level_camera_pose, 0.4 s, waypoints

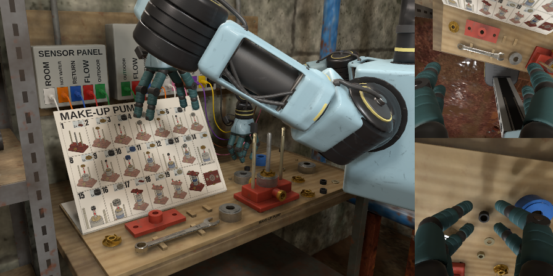R 120 406 1172, 0 100 1, 74 0 68, 29, tips 18 -22 131, 19 23 131, -19 22 131, -19 -23 131. L -84 157 765, 0 100 0, 65 0 76, 112, tips 19 66 131, 19 -66 131, -19 -66 131, -19 66 131. Base. Camera 464, 0 28 96, 100 0 0
R530602543500600501574500568029t500500500i500500500m500500500r500500500 L479539441500600500565500576112t500500500i500500500m500500500r500500500 B500500500

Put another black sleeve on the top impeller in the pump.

R530609543500600501574500568029t500501500
